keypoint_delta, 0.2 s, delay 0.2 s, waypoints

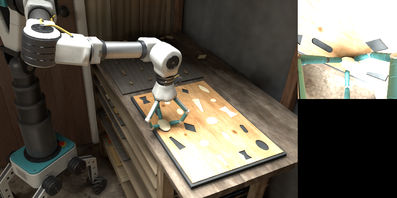R 52 712 875, -1 100 4, 32 4 -95, 42, tips 0 -24 167, 25 14 168, -25 14 168. Base. Camera 716, 0 56 83, 100 0 0

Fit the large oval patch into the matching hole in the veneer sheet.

R500505501504501485494500513t500503499i493497497m506498498 B500500500
